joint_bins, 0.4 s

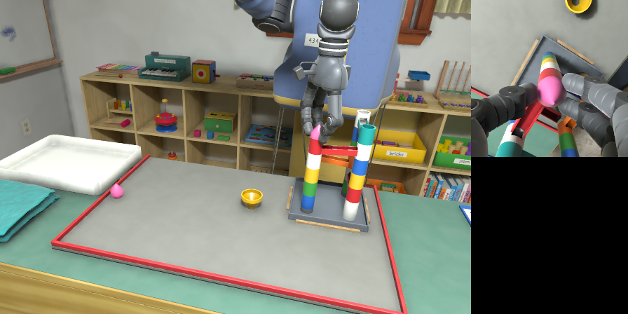R joints 120 12 -107 117 -68 22 -25, 584 88 249, -1 -2 -100, -77 -64 2, 24, tips 0 -24 176, 15 23 177, -15 22 178. Torso joints 632. Base. Camera 1354 229 548, -81 -38 -44, -44 90 3

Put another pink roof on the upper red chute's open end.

128 128 128 128 128 128 128 73 128 119 128 128 138 128 128 140 128 128 128 128 128
